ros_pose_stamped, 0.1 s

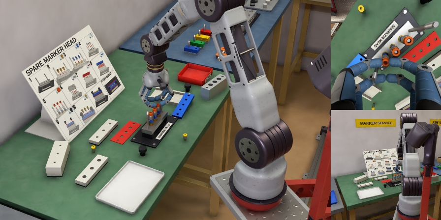R 429 -480 86, 0 0 -100, 100 -6 0, 11, tips 18 -14 130, 18 13 131, -18 8 128, -18 -8 128. Base. Camera 1003 909 1078, -33 -76 -56, -91 41 0
pose: {position: {x: 0.4291, y: -0.4796, z: 0.0863}, orientation: {x: -0.726, y: -0.687, z: 0.000, w: 0.003}}
gripper: {position: 0.0110}
thumb: {thumb_x: 0.0184, thumb_y: -0.0137, thumb_z: 0.1304}
index: {index_x: 0.0184, index_y: 0.0132, index_z: 0.1309}
middle: {middle_x: -0.0184, middle_y: 0.0076, middle_z: 0.1280}
ring: {ring_x: -0.0184, ring_y: -0.0079, ring_z: 0.1281}
base: {forward: 0.0000, left: 0.0000, turn_left: 0.000}

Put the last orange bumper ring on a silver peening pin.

pose: {position: {x: 0.4291, y: -0.4794, z: 0.0865}, orientation: {x: -0.729, y: -0.684, z: 0.000, w: 0.003}}
gripper: {position: 0.0117}
thumb: {thumb_x: 0.0184, thumb_y: -0.0146, thumb_z: 0.1301}
index: {index_x: 0.0184, index_y: 0.0129, index_z: 0.1295}
middle: {middle_x: -0.0184, middle_y: 0.0077, middle_z: 0.1276}
ring: {ring_x: -0.0184, ring_y: -0.0083, ring_z: 0.1275}
base: {forward: -0.0001, left: 0.0001, turn_left: 0.000}
